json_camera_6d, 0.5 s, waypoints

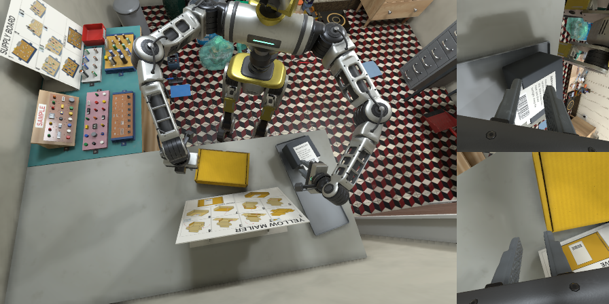R -163 59 791, -3 32 95, 100 8 1, 30. L 306 61 836, -15 -33 93, 6 -94 -33, 31. Base. Camera 935, 3 -32 -95
{"right": {"position": [-0.163, 0.059, 0.791], "rotation": [0.076, -0.943, 0.324, 0.997, 0.082, 0.005], "gripper": 0.030}, "left": {"position": [0.306, 0.061, 0.836], "rotation": [-0.987, -0.004, -0.162, 0.058, -0.942, -0.330], "gripper": 0.031}, "base": [0.000, 0.000, 0.000]}

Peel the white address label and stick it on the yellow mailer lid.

{"right": {"position": [-0.162, 0.058, 0.791], "rotation": [0.078, -0.942, 0.325, 0.997, 0.082, 0.000], "gripper": 0.030}, "left": {"position": [0.382, 0.082, 0.866], "rotation": [-0.914, 0.376, -0.154, -0.267, -0.841, -0.470], "gripper": 0.031}, "base": [0.000, 0.000, 0.000]}
